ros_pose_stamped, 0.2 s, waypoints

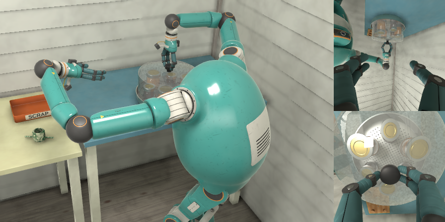R 401 -245 191, 1 0 -100, 88 -48 1, 35, tips 0 -26 145, 12 26 146, -12 26 146. L 468 210 320, -10 -93 -35, 99 -10 0, 91, tips 0 55 146, 12 -53 147, -12 -53 147. Base. Camera -568 1186 1058, 47 -69 -55, -81 -59 5
right_pose: {position: {x: 0.4008, y: -0.2454, z: 0.1907}, orientation: {x: 0.859, y: 0.512, z: 0.004, w: 0.003}}
right_gripper: {position: 0.0347}
right_thumb: {thumb_x: 0.0000, thumb_y: -0.0260, thumb_z: 0.1447}
right_index: {index_x: 0.0115, index_y: 0.0256, index_z: 0.1463}
right_middle: {middle_x: -0.0115, middle_y: 0.0260, middle_z: 0.1463}
left_pose: {position: {x: 0.4684, y: 0.2097, z: 0.3199}, orientation: {x: 0.610, y: 0.550, z: -0.425, w: 0.382}}
left_gripper: {position: 0.0912}
left_thumb: {thumb_x: 0.0000, thumb_y: 0.0549, thumb_z: 0.1456}
left_index: {index_x: 0.0115, index_y: -0.0533, index_z: 0.1467}
left_middle: {middle_x: -0.0115, middle_y: -0.0535, middle_z: 0.1469}
base: {forward: 0.0000, left: 0.0000, turn_left: 0.000}

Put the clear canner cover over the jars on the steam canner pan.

right_pose: {position: {x: 0.4006, y: -0.2451, z: 0.1782}, orientation: {x: 0.859, y: 0.512, z: 0.002, w: 0.002}}
right_gripper: {position: 0.0213}
right_thumb: {thumb_x: 0.0000, thumb_y: -0.0249, thumb_z: 0.1447}
right_index: {index_x: 0.0115, index_y: 0.0246, index_z: 0.1462}
right_middle: {middle_x: -0.0115, middle_y: 0.0250, middle_z: 0.1463}
left_pose: {position: {x: 0.4677, y: 0.2105, z: 0.3204}, orientation: {x: 0.612, y: 0.548, z: -0.421, w: 0.385}}
left_gripper: {position: 0.0909}
left_thumb: {thumb_x: 0.0000, thumb_y: 0.0551, thumb_z: 0.1455}
left_index: {index_x: 0.0115, index_y: -0.0533, index_z: 0.1465}
left_middle: {middle_x: -0.0115, middle_y: -0.0533, middle_z: 0.1468}
base: {forward: -0.0005, left: -0.0004, turn_left: 0.000}
